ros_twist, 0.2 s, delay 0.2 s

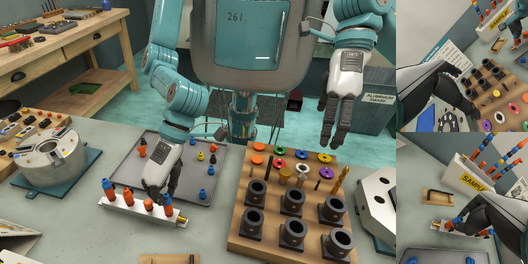R 569 -101 97, 0 0 -100, 92 -38 0, 4, tips 14 33 123, 16 58 125, 7 44 64. L 417 193 247, 0 0 -100, -100 0 0, 96, tips 15 12 123, 21 -106 124, 4 -106 125. Base. Camera 844 64 533, -74 -23 -63, -28 96 -2

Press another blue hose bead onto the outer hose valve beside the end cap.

right_twist: {linear: {x: -0.084, y: 0.032, z: 0.075}, angular: {x: 0.00, y: 0.00, z: 0.07}}
right_gripper: {position: 0.019}
right_thumb: {thumb_x: 0.007, thumb_y: -0.029, thumb_z: 0.003}
right_index: {index_x: -0.001, index_y: 0.027, index_z: 0.000}
right_middle: {middle_x: 0.000, middle_y: -0.007, middle_z: 0.027}
left_twist: {linear: {x: 0.000, y: 0.000, z: 0.000}, angular: {x: 0.00, y: 0.00, z: 0.00}}
left_gripper: {position: 0.096}
left_thumb: {thumb_x: 0.000, thumb_y: 0.000, thumb_z: 0.000}
left_index: {index_x: 0.000, index_y: 0.000, index_z: 0.000}
left_middle: {middle_x: 0.000, middle_y: 0.000, middle_z: 0.000}
cmd_vel: {linear: {x: 0.000, y: 0.000}, angular: {z: 0.00}}
